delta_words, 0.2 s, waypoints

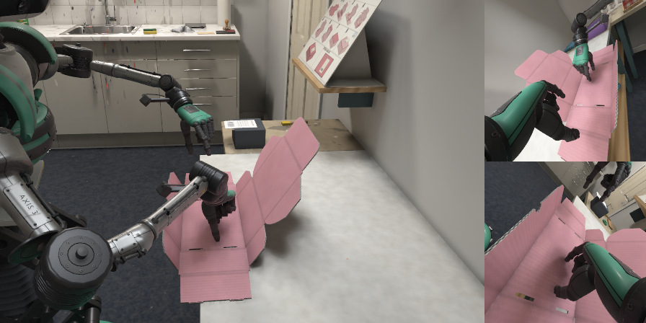R -58 598 861, 12 99 0, -2 0 100, 37, tips 13 12 125, 15 86 126, 6 44 69, -10 41 61, -22 40 56. L -119 495 1096, 20 95 -23, -63 31 71, 51, tips 15 -2 125, 16 -92 126, 6 -44 75, -10 -40 66, -21 -39 60. Base. Camera 1415, 0 43 90, 100 -1 0

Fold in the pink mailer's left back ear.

R down 10 near 3 tipaway 0 open 12t501491500i500505500m500500502r500500502l500500501 L right 1 down 1 tipaway 0 close 5t499497500i499505500m500500500r500500500l501500500 B500500500
